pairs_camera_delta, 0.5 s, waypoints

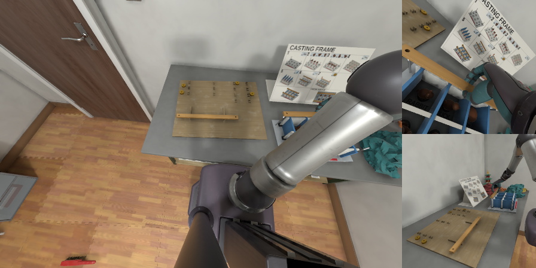R 584 -98 654, -1 40 92, 3 -92 40, 19, tips 15 30 124, 23 64 126, 6 65 125, -10 43 56, -22 42 51. Base. Camera 671, 0 -44 -90

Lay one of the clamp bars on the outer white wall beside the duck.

position x=+1 y=+3 z=+4 rotation rx=-1.5 ry=-0.1 rz=+0.0 grip=-15 thumb thumb_x=+2 thumb_y=+16 thumb_z=-5 index index_x=-1 index_y=-10 index_z=-3 middle middle_x=+0 middle_y=-7 middle_z=-3 ring ring_x=+0 ring_y=+0 ring_z=+0 little little_x=+1 little_y=-1 little_z=+1 | base forward=+0 left=+0 turn_left=+0.0
